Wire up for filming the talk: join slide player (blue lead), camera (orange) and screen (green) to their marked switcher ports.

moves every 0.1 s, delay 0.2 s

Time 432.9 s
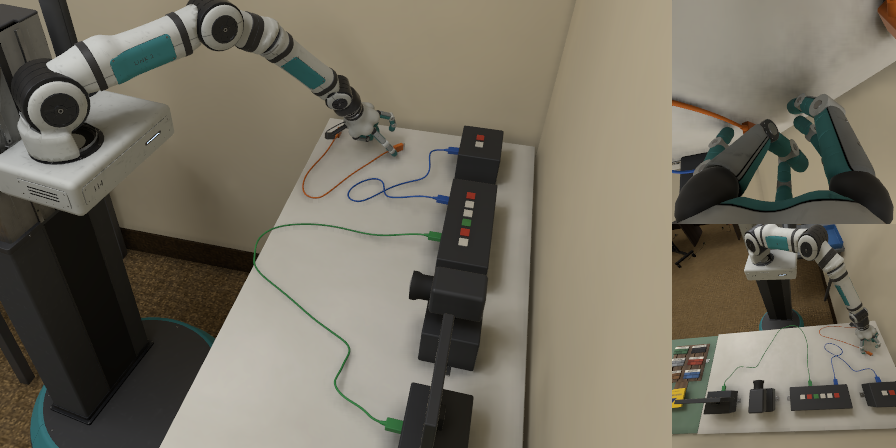C541 R531746630545580540550440563049t500528600i519494647m512517647r472540647l421474647e438630560

hold
Rl497499499
hold
hold
R502490496501500501500
R506483493502500503500
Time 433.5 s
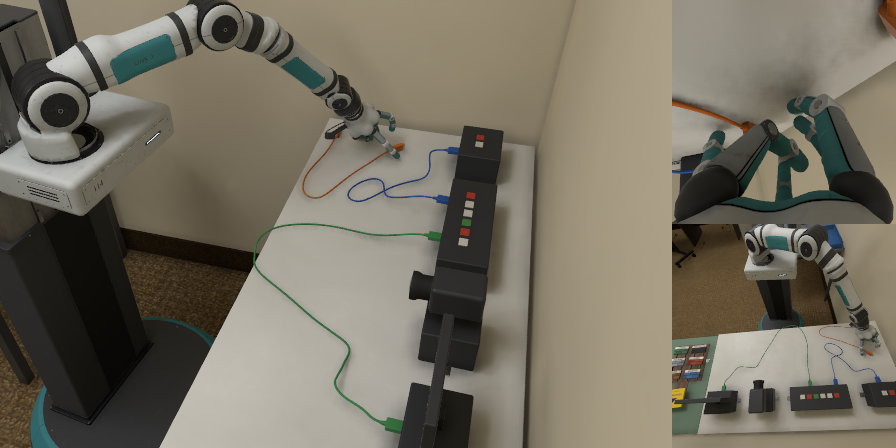C541 R531746630545580540550440563049t500528600i519494647m512517647r472540647l410471644e438630560

R511482487502502503500
R514486481502503503500
R515490478502504503500
R515493478502504502500
R512495482501503501500
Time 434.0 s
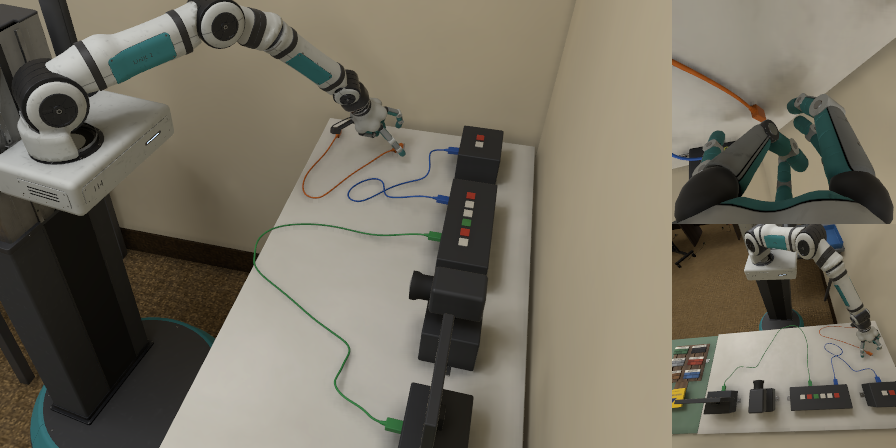C541 R536740625543580541554441560049t500528600i519494647m512517647r472540647l410471644e440627557

R507496487500502501500
R503497493
hold
R498499499
hold
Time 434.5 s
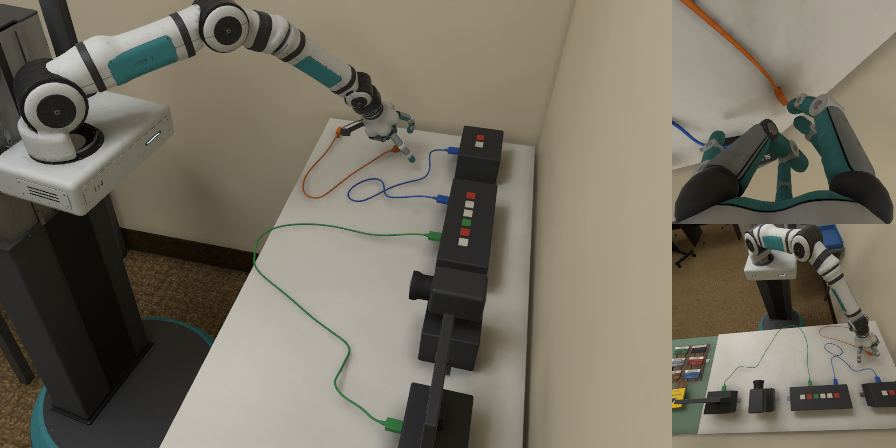C541 R542738617542581540558441556049t500528600i519494647m512517647r472540647l410471644e442627552

R498498499501500500500
hold
hold
Rm508511500r506490500l508503503
Rr507490503l515505505
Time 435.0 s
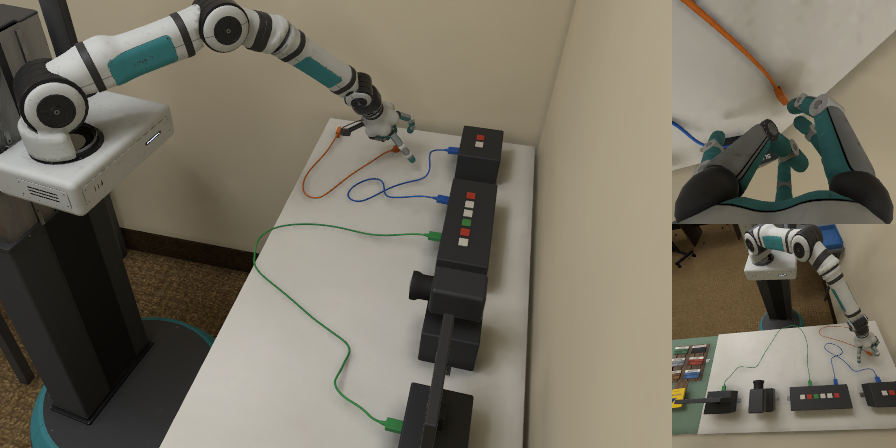C541 R542738617542581541558441556049t500528600i519494647m512517647r472540647l410471644e442627552

Rr507490503l527509508
Rr509488501l528509506
Rr511485498l528509503
Rr509488497l528509500
Rl527509497
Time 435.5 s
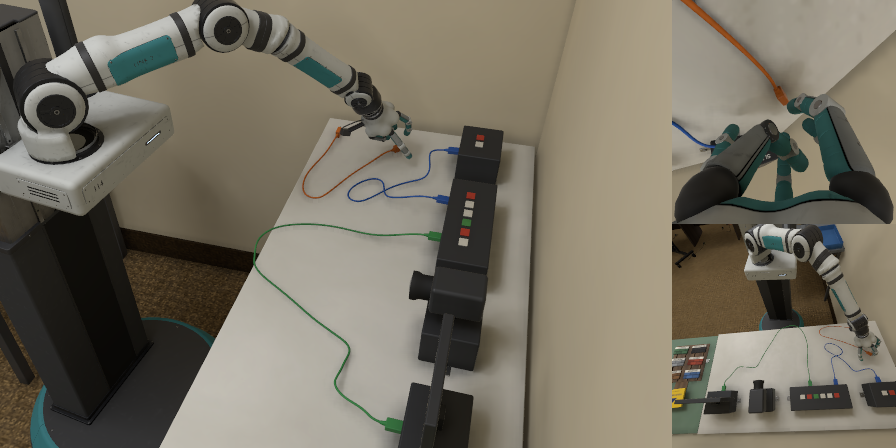C541 R542738617542581541558441556049t500528600i519494647m520527647r479528650l434479652e442627552

Rl525508495
Rl521507495
hold
hold
R499499499l503501499
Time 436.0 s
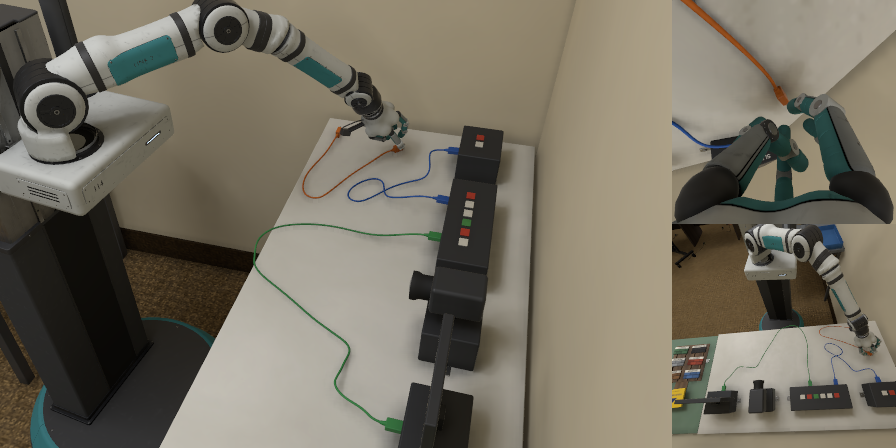C541 R542738617542581541558441556039t500528600i519494647m520528647r488517647l473491648e442627552

B500501500
R498499497 B500502500
R497499496 B500503500
R497498495 B499505500
R497498493 B499506500
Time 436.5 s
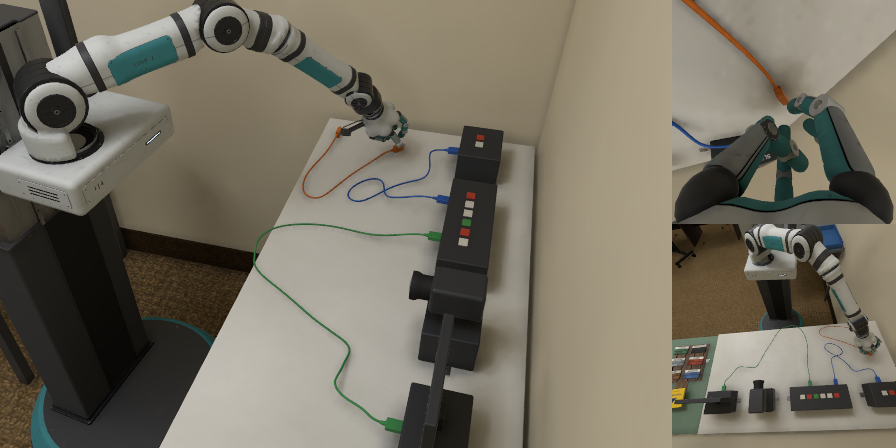C541 R542738617542581541558441556039t500528600i519494647m520528647r488516647l480494647e442627552

R497498492 B499507500
R497498491 B499508500
R496499489 B499510500
R495499489 B499511500
R496499488 B498512500
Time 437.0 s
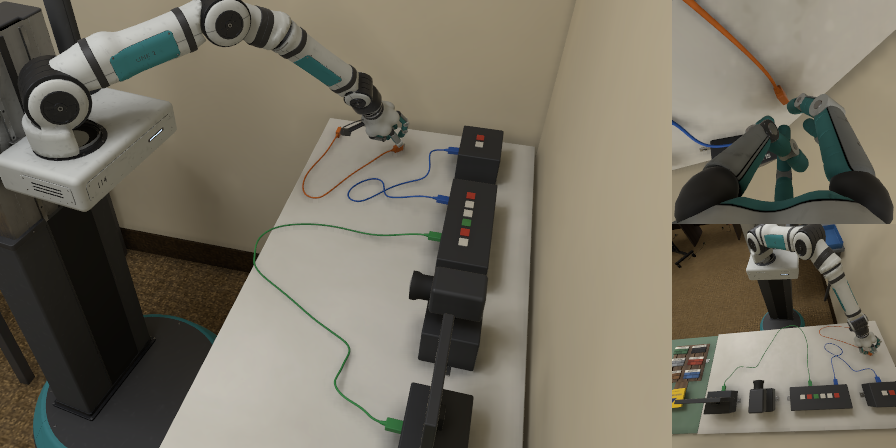C541 R542737617542581541558441556039t500528600i519494647m520528647r488516647l480494647e443624554

R496498487 B498512500
R494499486 B498513500
R494499485 B499514500
R495499485 B499515500
R495499485 B498515500
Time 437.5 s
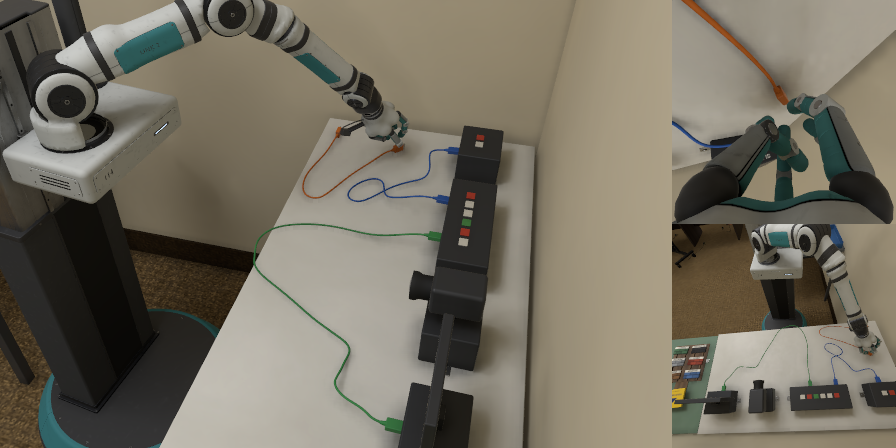C541 R542738617542581541558441556039t500528600i519494647m520528647r488516647l480494647e445620558

R494499484 B498516500
R493498483 B498516500
R494499483 B498517500
R494499483 B498517500
R494498484 B498517500
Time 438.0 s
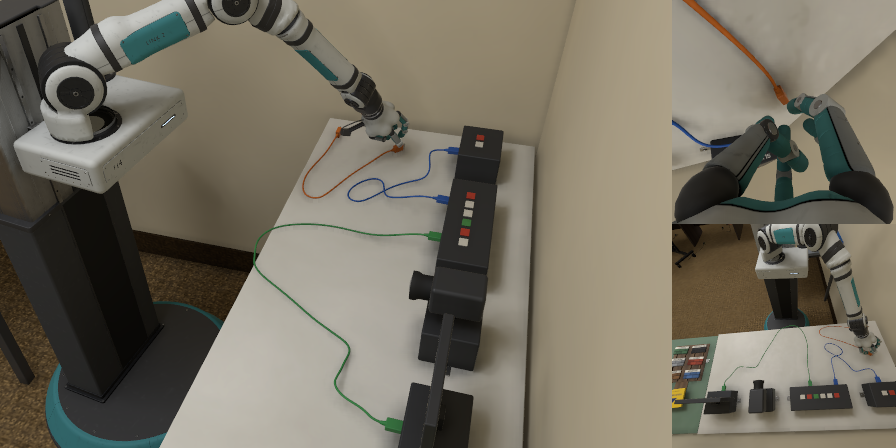C541 R542738617542581541558441556039t500528600i519494647m520528647r488516647l480494647e448616562

R494499483 B498516501
R494499483 B498516501
R494499484 B498516500
R494499484 B498516500
R495499484 B498515500
